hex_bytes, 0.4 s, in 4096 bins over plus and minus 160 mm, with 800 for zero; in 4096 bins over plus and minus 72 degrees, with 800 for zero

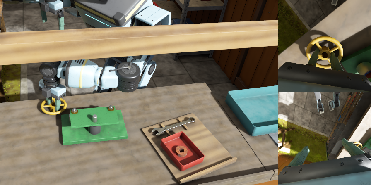R -335 725 1349, 0 100 0, 78 0 -63, 110. L -284 955 1039, -1 100 0, 84 1 -54, 36. Base. Camera 1848, 6 63 77, 100 -10 0

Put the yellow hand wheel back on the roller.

8008008008008008000007FF90144F800800800FFF800800800
